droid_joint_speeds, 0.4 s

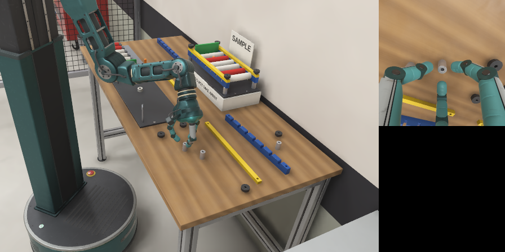R joints -1 18 91 -29 -81 -134, 526 -41 47, 0 0 -100, -69 73 0, 36, tips 0 -26 152, 23 13 152, -23 13 152. Torso joints 710. Base. Camera 829 -926 756, -26 78 -57, 93 36 7

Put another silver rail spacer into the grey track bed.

[-0.01, -0.02, -0.15, -0.02, 0.15, 0.09, 0.83, 0.000, 0.015, 0.000, -0.014, -0.008, 0.000, 0.015, -0.008, 0.000, 0.000, 0.000, 0.000, 0.000]
